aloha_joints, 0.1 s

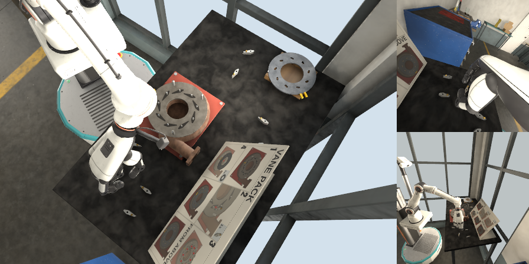R joints -8 26 91 -68 71 98, 726 -53 78, 23 -4 -97, 15 -99 7, 9, tips 24 44 154, 25 88 156, 9 62 105, -14 57 94, -30 56 85. Torso joints 437. Base. Camera 940 62 881, -27 17 -95, 54 84 0
[-0.146, 0.447, 1.594, -1.195, 1.241, 1.717, 0.07, 0.024, 0.044, 0.154, 0.025, 0.088, 0.156, 0.009, 0.062, 0.105, -0.014, 0.057, 0.094, -0.030, 0.056, 0.085, 0.437, 0.000, 0.000, 0.000]

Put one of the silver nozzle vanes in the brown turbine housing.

[-0.099, 0.542, 1.486, -1.195, 1.213, 1.700, 0.07, 0.024, 0.044, 0.154, 0.025, 0.088, 0.156, 0.009, 0.062, 0.105, -0.014, 0.057, 0.093, -0.030, 0.056, 0.085, 0.437, 0.000, 0.000, 0.000]
